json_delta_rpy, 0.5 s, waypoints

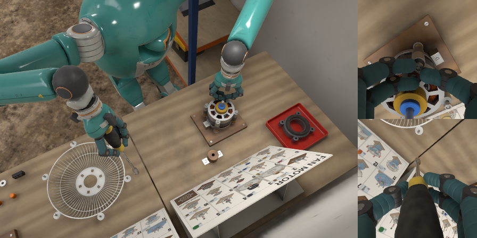R 438 -371 261, 35 0 -94, -52 83 -19, 15, tips 0 -17 145, 12 15 146, -12 16 146. L 476 40 108, 0 -1 -100, 78 63 0, 2, tips 0 12 130, 12 -9 130, -12 -5 130. Base. Camera 762 -419 930, -36 30 -88, 68 73 -3

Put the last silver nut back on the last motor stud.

{"right": {"position": {"x": 0.1, "y": 0.1, "z": 0.4}, "grip": 0.00, "thumb": {"thumb_x": 0.0, "thumb_y": 19.9, "thumb_z": -9.0}, "index": {"index_x": 0.0, "index_y": -15.1, "index_z": -6.1}, "middle": {"middle_x": 0.0, "middle_y": -15.1, "middle_z": -6.0}}, "left": {"position": {"x": -6.3, "y": -1.0, "z": -1.3}, "rotation": {"roll": 0.0, "pitch": -0.2, "yaw": -42.9}, "grip": 0.00, "thumb": {"thumb_x": 0.0, "thumb_y": -4.2, "thumb_z": -2.3}, "index": {"index_x": 0.0, "index_y": 4.1, "index_z": -2.0}, "middle": {"middle_x": 0.0, "middle_y": 0.1, "middle_z": 0.1}}, "base": {"forward": 0.0, "left": -0.1, "turn_left": 0.0}}
